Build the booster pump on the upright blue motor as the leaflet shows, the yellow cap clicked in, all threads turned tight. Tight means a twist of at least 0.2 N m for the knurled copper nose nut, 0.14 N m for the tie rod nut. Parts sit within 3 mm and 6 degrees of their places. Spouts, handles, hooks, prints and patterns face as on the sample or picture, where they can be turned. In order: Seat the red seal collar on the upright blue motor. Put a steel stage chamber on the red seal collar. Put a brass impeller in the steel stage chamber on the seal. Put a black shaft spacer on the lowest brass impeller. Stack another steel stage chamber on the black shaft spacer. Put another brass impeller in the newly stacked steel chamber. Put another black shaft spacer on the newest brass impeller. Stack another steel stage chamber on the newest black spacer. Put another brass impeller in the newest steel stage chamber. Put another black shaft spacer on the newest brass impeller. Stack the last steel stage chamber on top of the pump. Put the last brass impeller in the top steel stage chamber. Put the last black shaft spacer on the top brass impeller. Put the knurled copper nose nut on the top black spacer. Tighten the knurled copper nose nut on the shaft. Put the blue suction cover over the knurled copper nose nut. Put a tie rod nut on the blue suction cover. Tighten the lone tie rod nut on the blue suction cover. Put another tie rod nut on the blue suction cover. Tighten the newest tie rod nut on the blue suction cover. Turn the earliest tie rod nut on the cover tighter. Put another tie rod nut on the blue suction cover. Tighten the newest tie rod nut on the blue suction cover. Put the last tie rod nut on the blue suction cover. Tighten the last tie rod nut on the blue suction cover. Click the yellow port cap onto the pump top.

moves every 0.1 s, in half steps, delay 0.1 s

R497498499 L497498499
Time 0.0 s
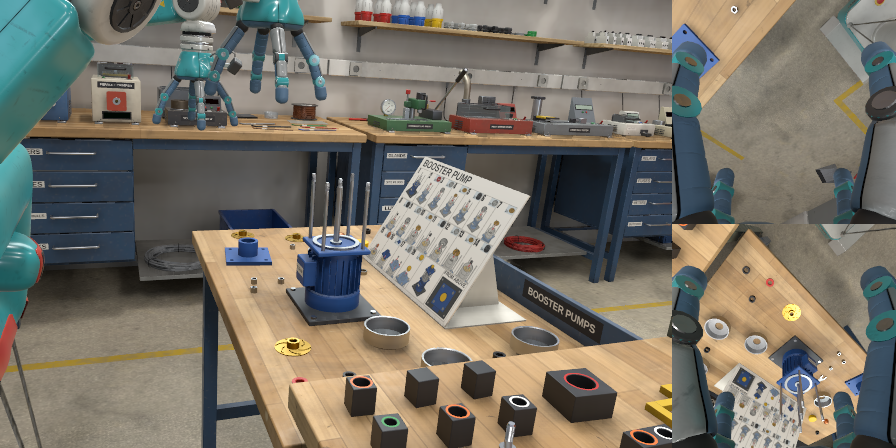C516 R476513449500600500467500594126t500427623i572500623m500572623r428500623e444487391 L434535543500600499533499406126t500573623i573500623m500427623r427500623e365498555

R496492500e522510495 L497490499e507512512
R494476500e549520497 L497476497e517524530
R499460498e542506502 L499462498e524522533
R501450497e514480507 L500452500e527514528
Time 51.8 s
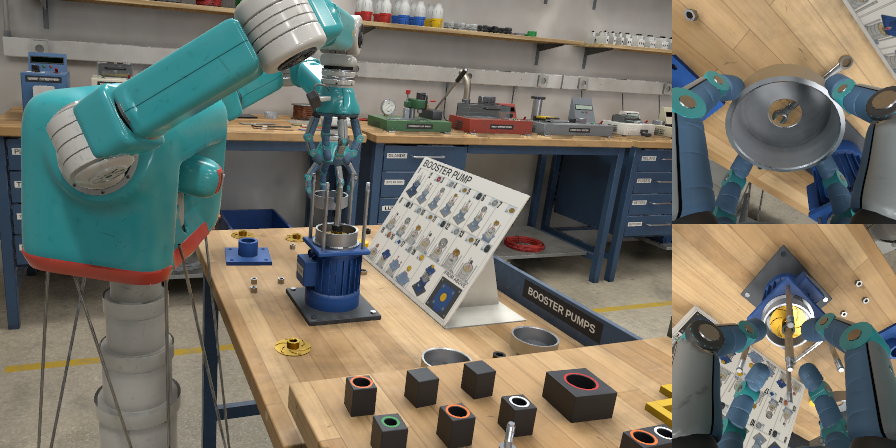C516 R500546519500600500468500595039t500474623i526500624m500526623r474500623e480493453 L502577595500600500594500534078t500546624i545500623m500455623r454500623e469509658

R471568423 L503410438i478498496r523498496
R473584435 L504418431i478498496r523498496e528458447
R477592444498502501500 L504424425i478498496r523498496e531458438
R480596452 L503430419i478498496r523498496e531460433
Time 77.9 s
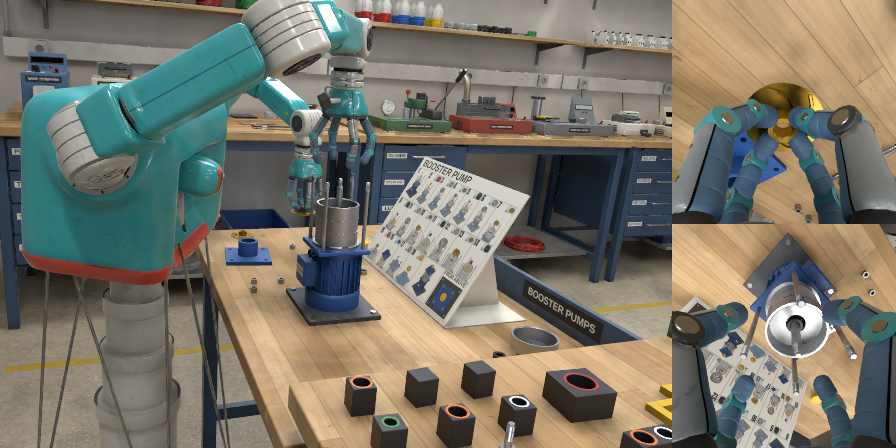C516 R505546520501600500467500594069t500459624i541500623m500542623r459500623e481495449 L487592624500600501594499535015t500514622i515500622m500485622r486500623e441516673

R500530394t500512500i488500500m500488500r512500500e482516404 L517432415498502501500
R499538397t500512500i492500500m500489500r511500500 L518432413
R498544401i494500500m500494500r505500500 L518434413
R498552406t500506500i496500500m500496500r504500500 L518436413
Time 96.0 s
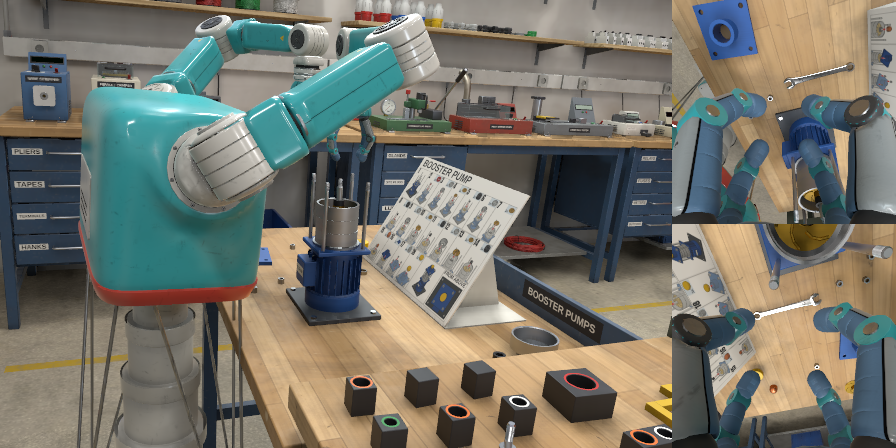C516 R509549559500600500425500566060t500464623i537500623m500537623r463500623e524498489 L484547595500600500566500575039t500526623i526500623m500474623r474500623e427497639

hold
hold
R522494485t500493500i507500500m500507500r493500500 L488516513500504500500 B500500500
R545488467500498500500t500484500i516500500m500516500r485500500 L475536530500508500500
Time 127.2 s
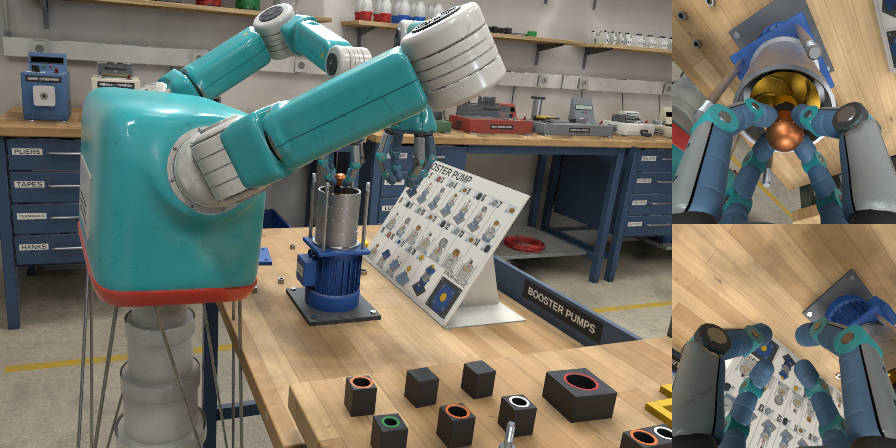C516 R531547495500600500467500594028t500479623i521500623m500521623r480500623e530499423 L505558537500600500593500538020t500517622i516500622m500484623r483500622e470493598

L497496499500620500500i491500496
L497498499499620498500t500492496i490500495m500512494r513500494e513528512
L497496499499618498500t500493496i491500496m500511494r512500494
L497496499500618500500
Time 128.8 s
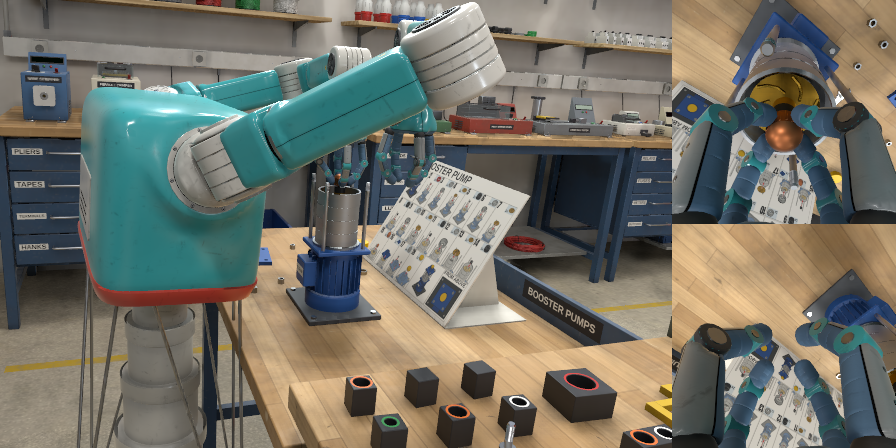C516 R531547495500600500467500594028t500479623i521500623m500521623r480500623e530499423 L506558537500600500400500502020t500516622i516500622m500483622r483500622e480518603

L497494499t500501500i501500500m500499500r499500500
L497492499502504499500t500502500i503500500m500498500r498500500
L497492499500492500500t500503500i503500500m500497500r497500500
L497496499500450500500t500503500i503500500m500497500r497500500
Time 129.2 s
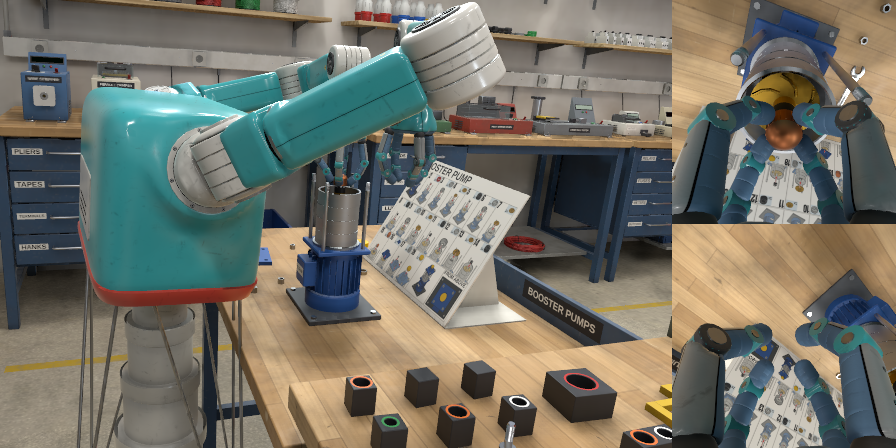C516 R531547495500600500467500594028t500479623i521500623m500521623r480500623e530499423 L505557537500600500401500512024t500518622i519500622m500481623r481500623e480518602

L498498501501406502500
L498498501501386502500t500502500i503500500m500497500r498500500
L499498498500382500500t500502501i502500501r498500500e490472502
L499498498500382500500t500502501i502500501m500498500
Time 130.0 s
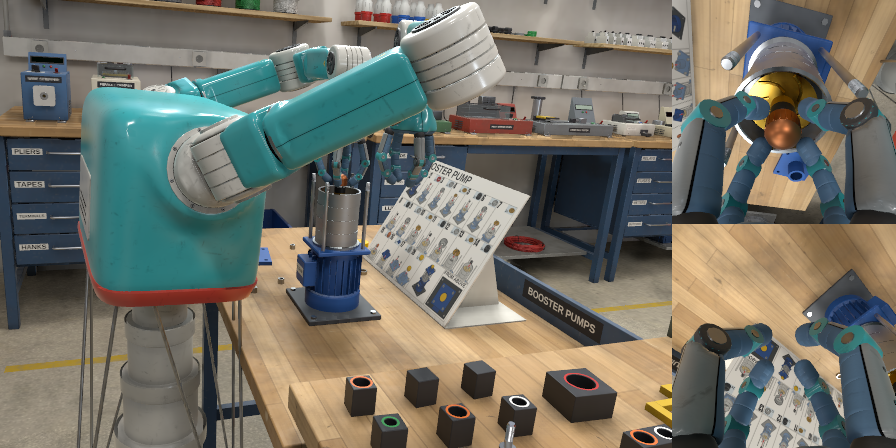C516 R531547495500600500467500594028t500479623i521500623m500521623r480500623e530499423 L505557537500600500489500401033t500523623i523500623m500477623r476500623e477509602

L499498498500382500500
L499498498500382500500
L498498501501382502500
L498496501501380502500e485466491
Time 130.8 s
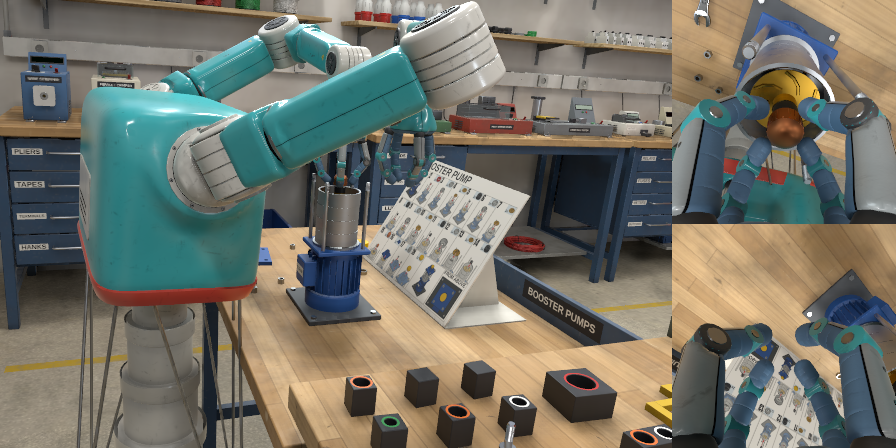C516 R530547495500600500467500594028t500479623i521500623m500521623r480500623e530499423 L505557537500600500598500521033t500523623i523500623m500477623r476500623e470494599

L499498498500380500500
L499496498500382500500
L498496501500390500500
L498496501501430502500
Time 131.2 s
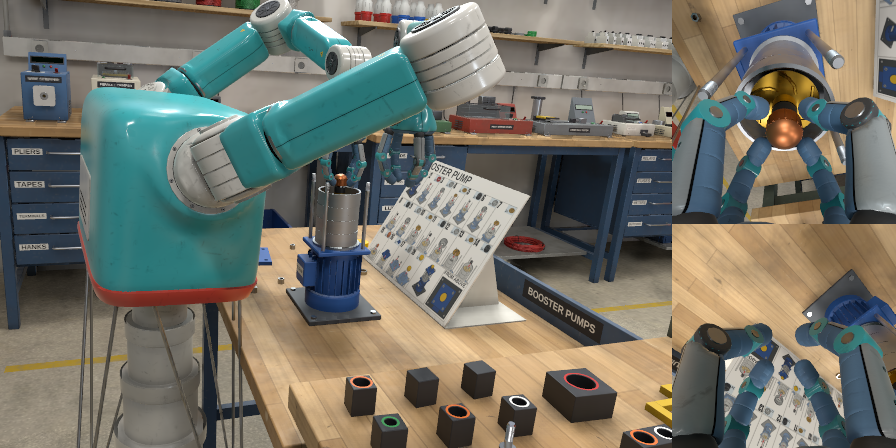C516 R530547495500600500467500594028t500479623i521500623m500521623r480500623e530499423 L505557537500600500547500588033t500523623i523500623m500477623r476500623e466487594

hold
L499498498500496500500
hold
hold
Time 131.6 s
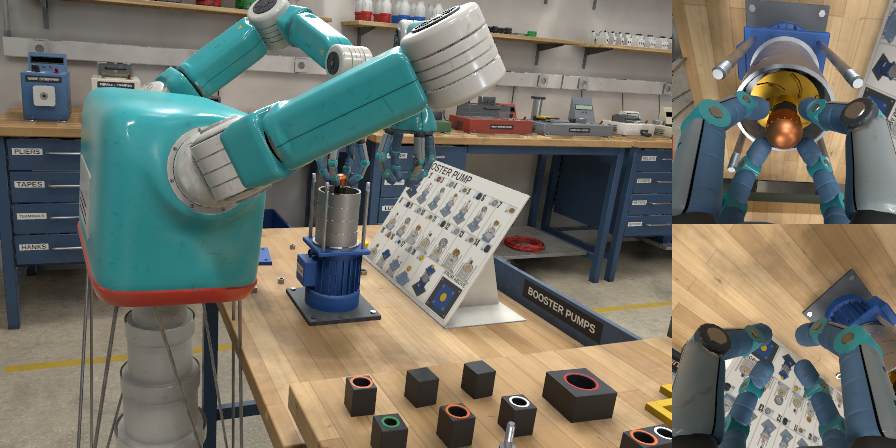C516 R530547495500600500467500594028t500479623i521500623m500521623r480500623e530499423 L505557537500600500537500593033t500523623i523500623m500477623r476500623e466486593

Lt500496500i496500500m500504500r505500500
L498498501t500488500i488500500m500512500r513500500
L498500501t500488500i488500500
L498500501500508500500t500498499i496500499m500503499r504500498
L497502499500550500500t500496496i493500495m500508495r509500494
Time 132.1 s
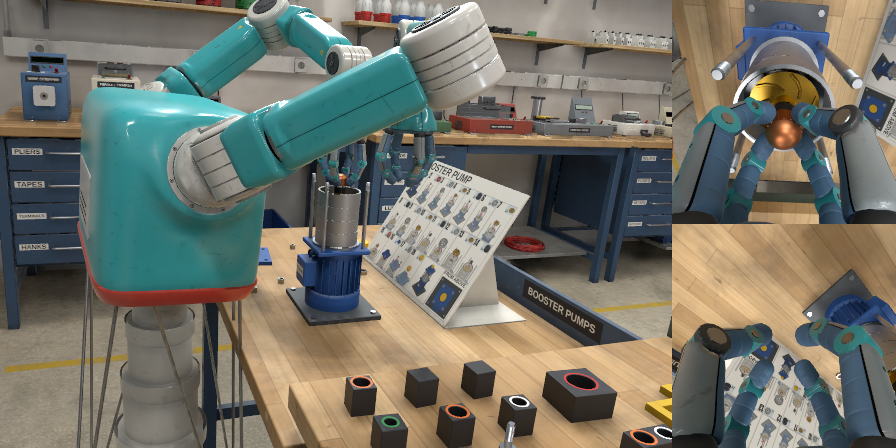C516 R530547495500600500467500594028t500479623i521500623m500521623r480500623e530499423 L505557537500600500539500592022t500517625i517500625m500482625r482500625e466486594

L497502499500594500500t500491493i486500491m500515490r517500489
L497500499500614500500t500487493i483500490m500518490r520500489
L497498499499618498500t500488494m500516491r518500490
L497496499499620498500
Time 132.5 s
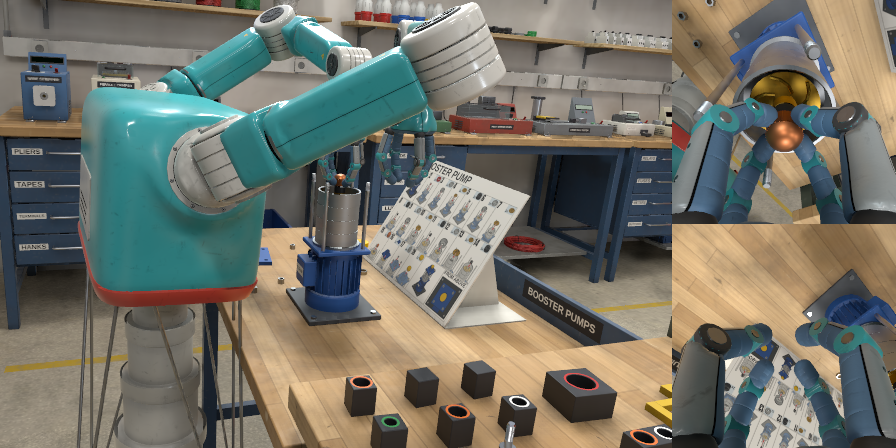C516 R531547495500600500467500594028t500479623i521500623m500521623r480500623e530499423 L505558537500600500588500548019t500516622i516500622m500484622r483500623e469491597

L497496499500620500500e513528512
L497496499502620499500i485500492
L497496499499618498500
L497496499499618498500
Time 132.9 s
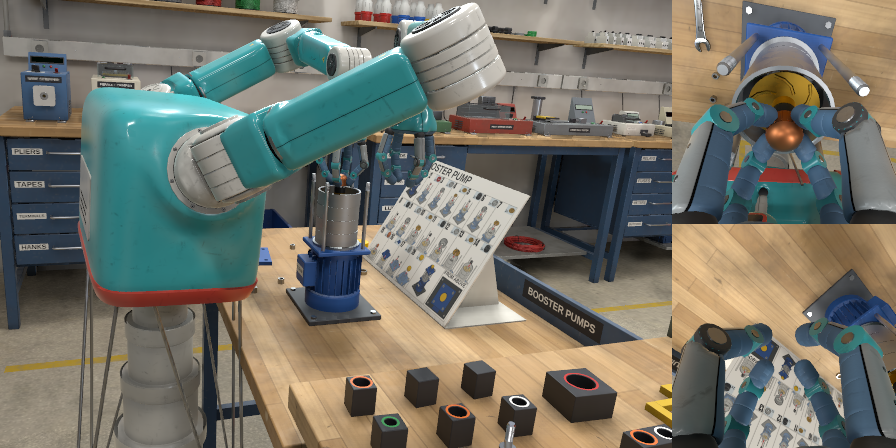C516 R531547495500600500467500594028t500479623i521500623m500521623r480500623e530499423 L505558537500600501592500461019t500516622i516500622m500484622r483500622e472498600

L497496499500620500500
L497496499500620500500
L496496500499618498500
L496496500499618498500
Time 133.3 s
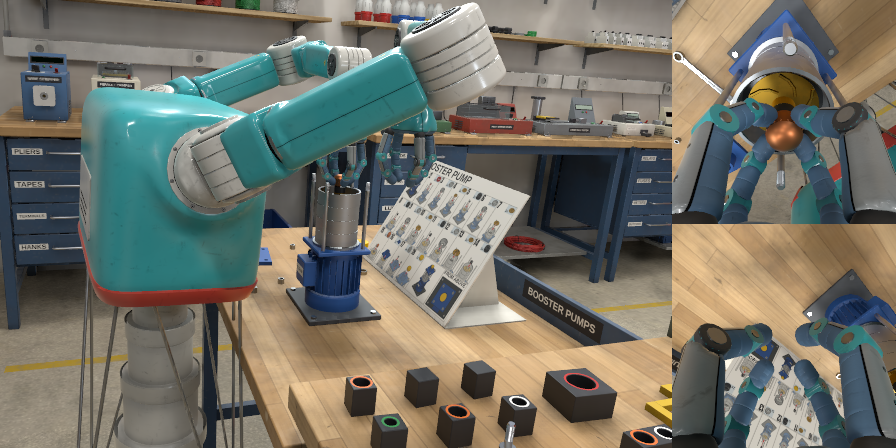C516 R531547495500600500467500594028t500479623i521500623m500521623r480500623e530499423 L506558537500600500517500401019t500516622i516500622m500484622r484500622e476507602

L497496499500618500500
L497496499500618500500e508518499
L496496500499620498500
L496496500499620498500
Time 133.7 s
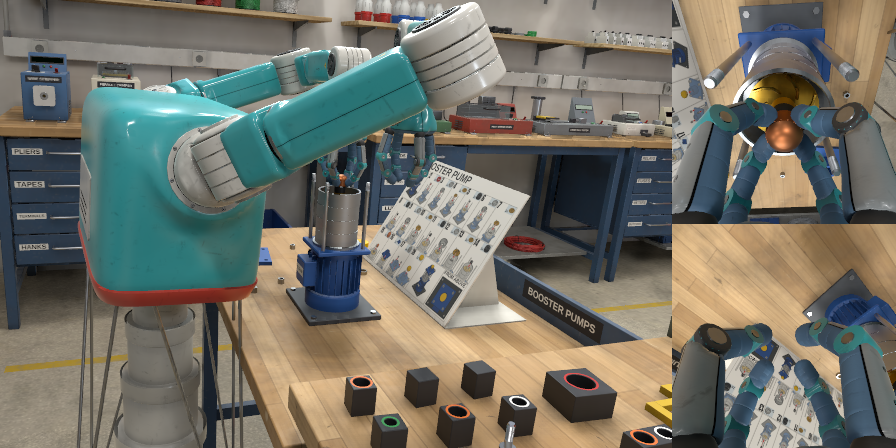C516 R531547495500600500467500594028t500479623i521500623m500521623r480500623e530499423 L506558537500600500443500418019t500516622i516500622m500484622r484500622e477512603

L497496499502620499500
L497496499502620499500
L497496499499610498500t500492496i488501494m499512494r513501494
L497494499499568498500t500497499i496500498m500504498r505500498
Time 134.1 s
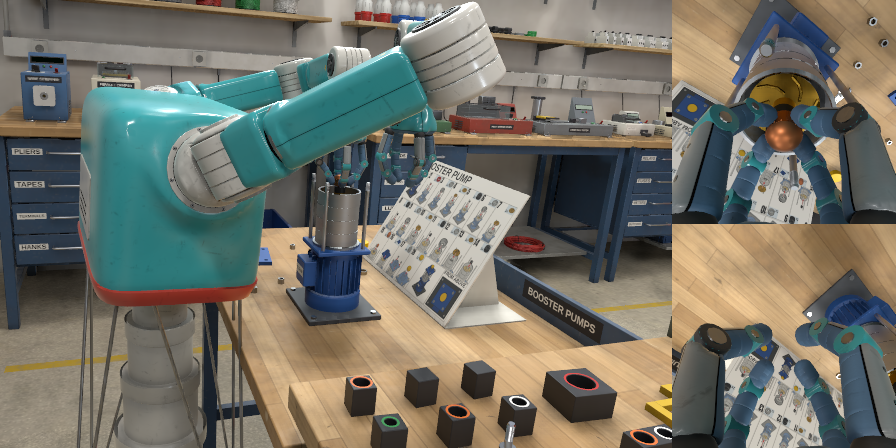C516 R531547495500600500467500594028t500479623i521500623m500521623r480500623e530499423 L505558537500600500400500502019t500516622i516500622m500484622r483500622e480518603

L497494499500524500500t500501500i501500500m500499500r499500500
L497492499t500502500i502500500m500498500r498500500
L497492499500492500500t500503500i503500500m500497500r497500500
L498494501500450500500t500504500i503500500m500497500r497500500
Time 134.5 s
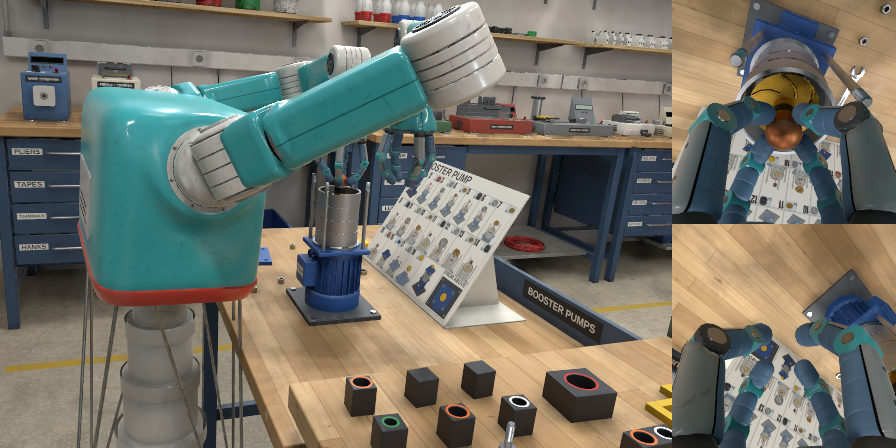C516 R531547495500600500467500594028t500479623i521500623m500521623r480500623e530499423 L505558537500600500401500512024t500518622i518500622m500481622r481500623e480518602

L498498501500406500500t500503500i503500500
L497500499500386500500
L497498499501382502500t500501500i502500500r498500500
L499496498501382502500t500501500i502500500m500499500e491474499
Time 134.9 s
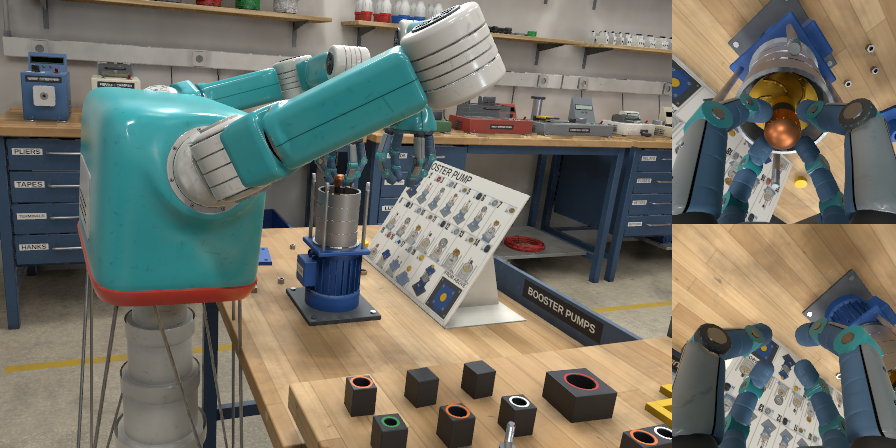C516 R530547495500600500467500594028t500479623i521500623m500521623r480500623e530499423 L505557537500600500422500438030t500521622i521500622m500479622r478500623e478514603

L500498500500380500500t500502501i502500501m500498501r498500500
L498498501500380500500
L498498501500382500500e488470498
L499498498500382500500i501500500m500499500
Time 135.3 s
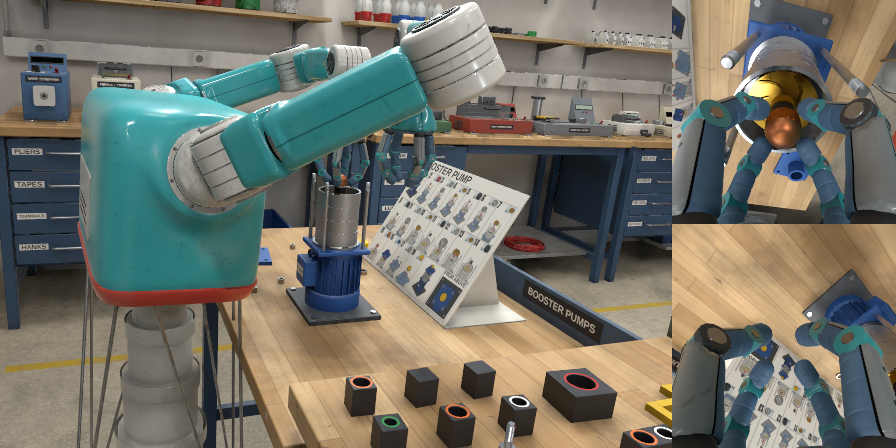C516 R530547495500600500467500594028t500479623i521500623m500521623r480500623e530499423 L505558537500600500500500400033t500523623i523500623m500477623r477500623e476508602

L497496499500382500500
L498496501500382500500
L498498501500380500500e486466493
L499498498500380500500
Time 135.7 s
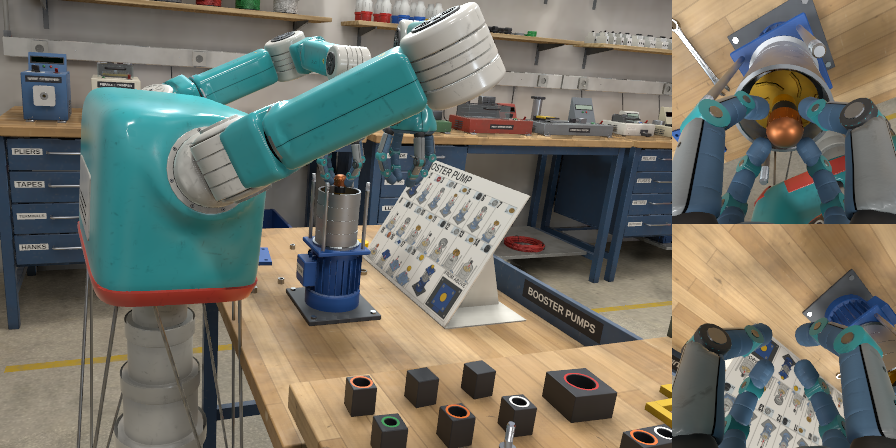C516 R530547495500600500467500594028t500479623i521500623m500521623r480500623e530499423 L505557537500600500570500429034t500523623i524500623m500477623r477500623e474503602

L499498498500382500500
L497498499500382500500
L498496501500380500500e481464486
L498496501500380500500
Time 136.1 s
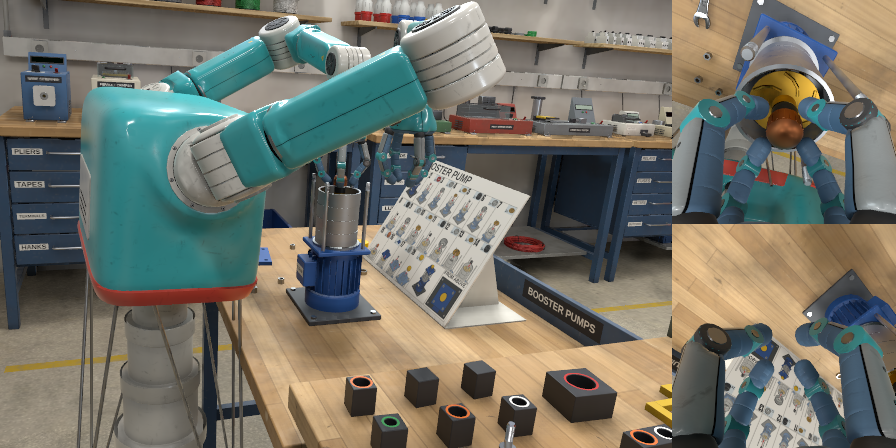C516 R531547495500600500467500594028t500479623i521500623m500521623r480500623e530499423 L505558537500600501600499510034t500523623i524500623m500476623r477500623e471496599

L499496498500382500500
L499498498498382501500
L498498501500390500500
L498496501500430500500
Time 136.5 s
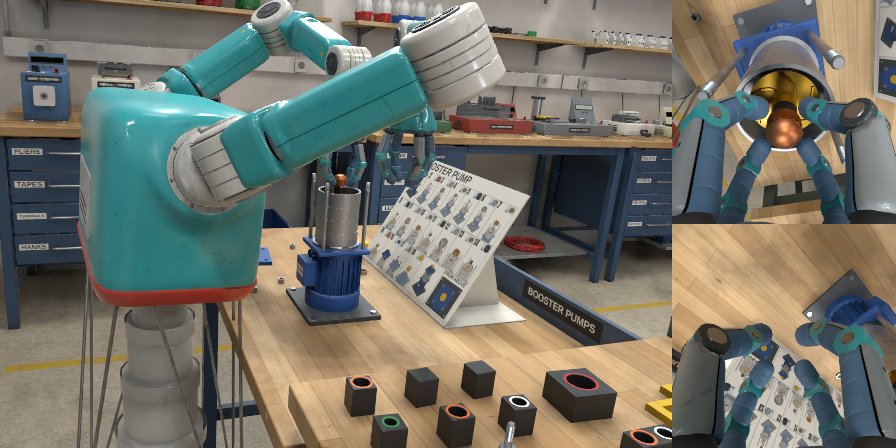C516 R531547495500600500467500594028t500479623i521500623m500521623r480500623e530499423 L505557537500600500555500583034t500523623i524500623m500476623r477500623e467489596

L497496499500476500500
hold
hold
L499498498500500500500t500491500i492500500m500508500r508500500
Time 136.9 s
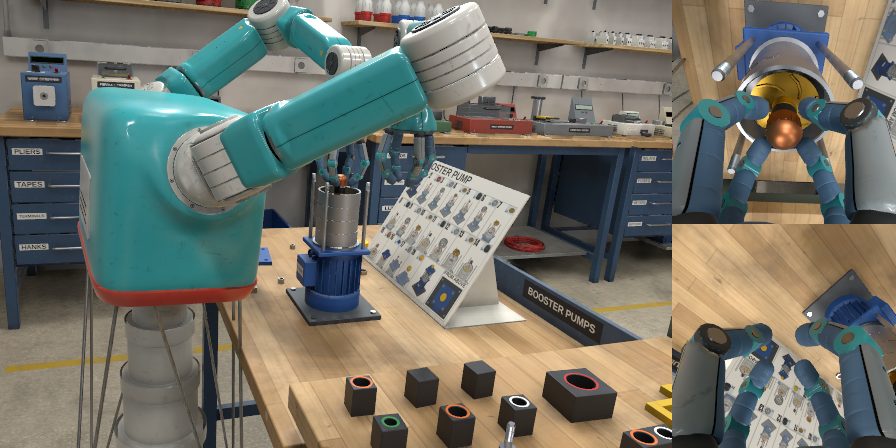C516 R531547495500600500467500594028t500479623i521500623m500521623r480500623e530499423 L505557537500600500537500593034t500523623i524500623m500476623r477500623e466486594

L499500498t500487500i488500500m500512500r512500500
Li488500500m500512500r512500500
L498500501500508500500t500497498i495500498m500505498r505500498
L497502499500550500500t500493494i490500493m500512492r511500493
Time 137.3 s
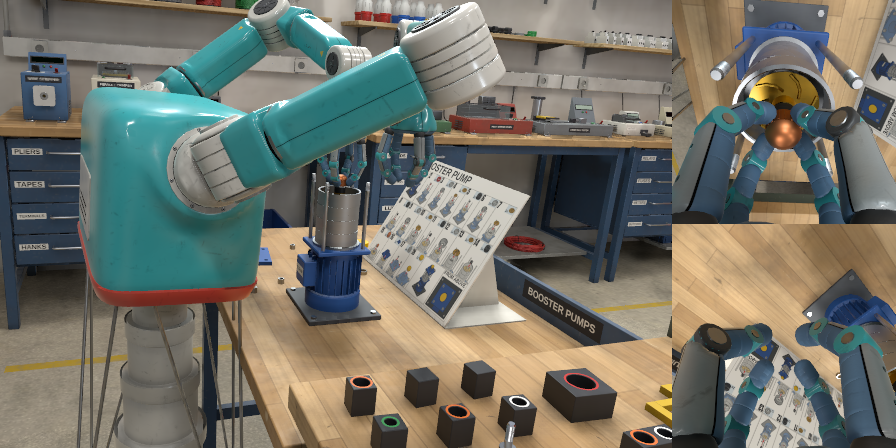C516 R530547495500600500467500594028t500479623i521500623m500521623r480500623e530499423 L505557537500600500539500592021t500516625i517500625m500482625r483500625e466487594

L497502499500594500500t500488491i483500488m500519487r518500488
L497500499500616500500t500487492m500518489e518532517
L497498499500618500500i484500491
L497496499500620500500t500488494m500517491
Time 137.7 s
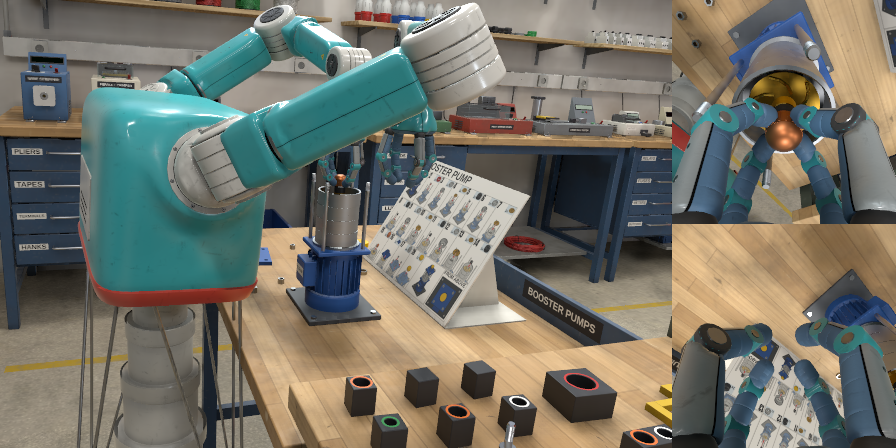C516 R531547495500600500467500594028t500479623i521500623m500521623r480500623e530499423 L505558537500600500588500548019t500516622i516500622m500484622r484500622e469491597

L497496499500620500500
L497496499499618498500
L497496499499618498500
L497496499499618498500
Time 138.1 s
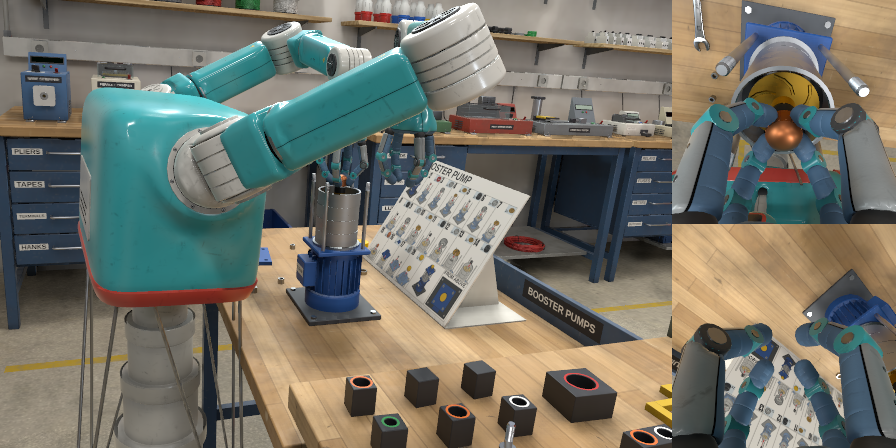C516 R531547495500600500467500594028t500479623i521500623m500521623r480500623e530499423 L506558537500600500592500462019t500516622i516500622m500484622r484500622e472499600

L497496499500620500500e511526506
L497496499500620500500
L497496499499618498500
L496496500499618498500
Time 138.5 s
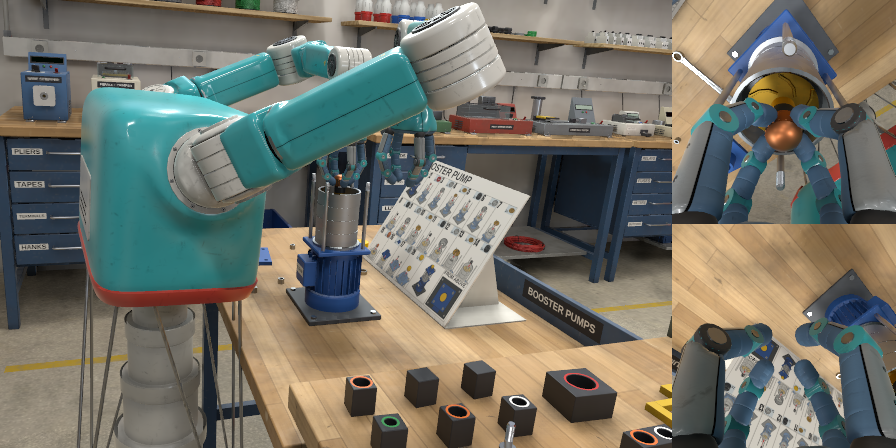C516 R531547495500600500467500594028t500479623i521500623m500521623r480500623e530499423 L506558537500600500517500402019t500516622i516500622m500484622r484500622e476507602

L497496499499618498500
L497496499500620500500
L497496499500618500500
L497496499499618498500
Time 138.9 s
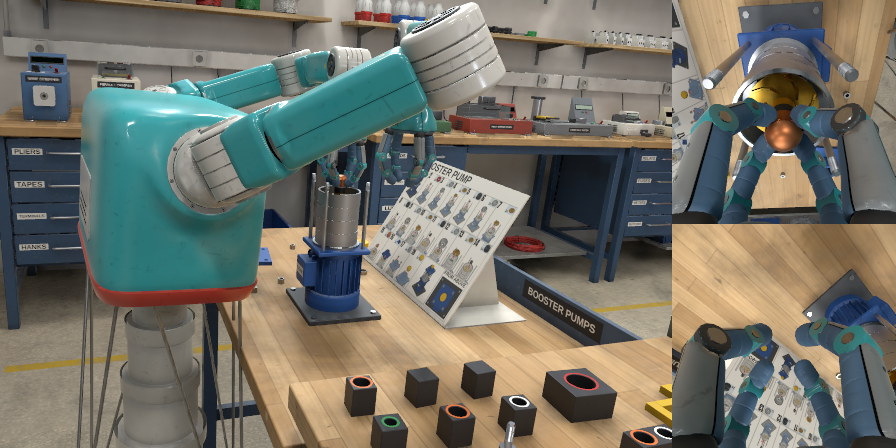C516 R531547495500600500467500594028t500479623i521500623m500521623r480500623e530499423 L505558537499600500434500425019t500516622i516500622m500484622r484500622e478514603

L497496499499620498500
L497496499499620498500
L497496499499612498500t500491495i488501494m500513493r513501493e504516500
L497496499500570500500t500497498i496500498m500505498r505500498
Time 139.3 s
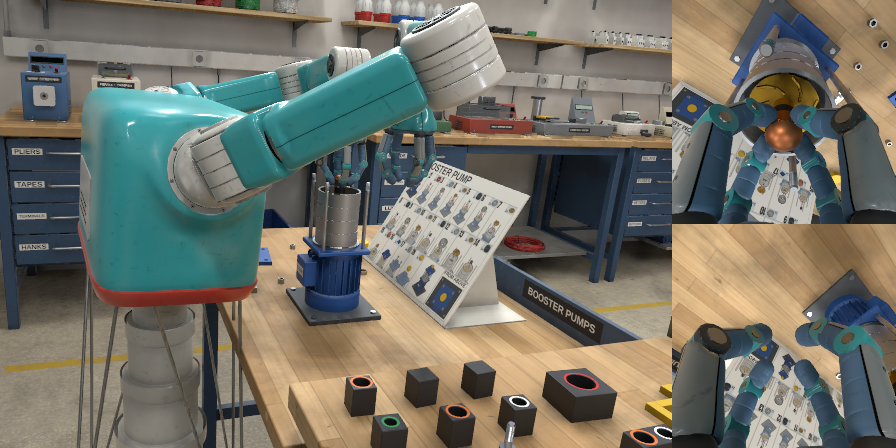C516 R531547495500600500467500594028t500479623i521500623m500521623r480500623e530499423 L505558537500600500400500492019t500516622i516500622m500484622r484500622e479518603

L497494499500524500500t500501500i501500500m500499500r499500500
L497492499500504500500t500502500i502500500m500498500r498500500
L497492499500492500500t500503500i503500500m500497500r497500500
L497494499500450500500t500504500i504500500m500497500r496500500
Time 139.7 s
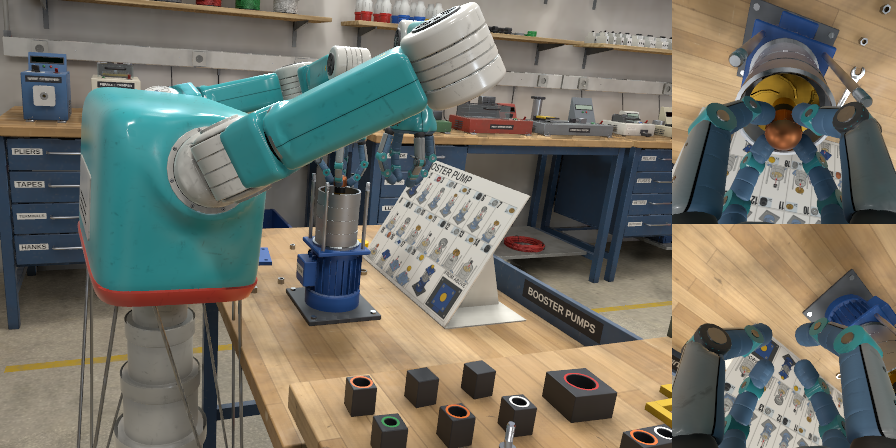C516 R531547495500600500467500594028t500479623i521500623m500521623r480500623e530499423 L505558537500600500401500512024t500518623i518500622m500481623r482500623e480519603

L500498500500406500500i503500500m500497500
L500500500501386502500t500503500
L498498501501382502500t500502500i502500500m500498500r498500500
L497496499500380500500t500502500e489468500
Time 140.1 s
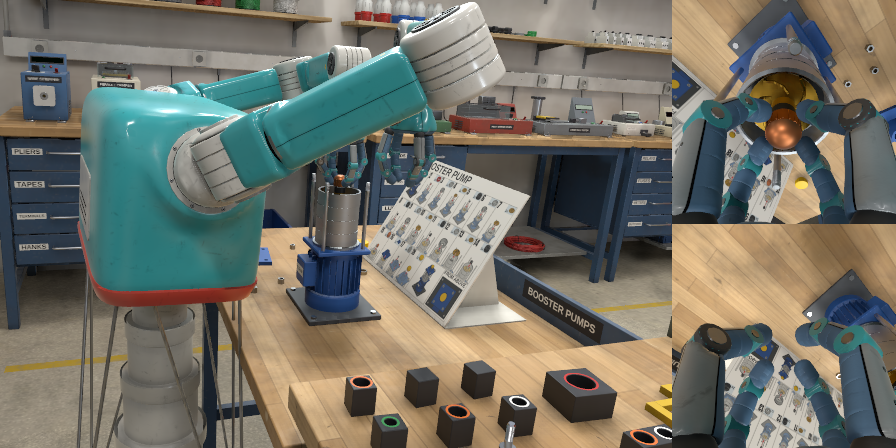C516 R530547495500600500467500594028t500479623i521500623m500521623r480500623e530499423 L505558537499600500415500447030t500522623i521500622m500478623r478500623e479516603

L497498499500380500500i502500500r498500500
L497498499501380502500i502500501
L500498500501382502500
L500498500500382500500m500499500
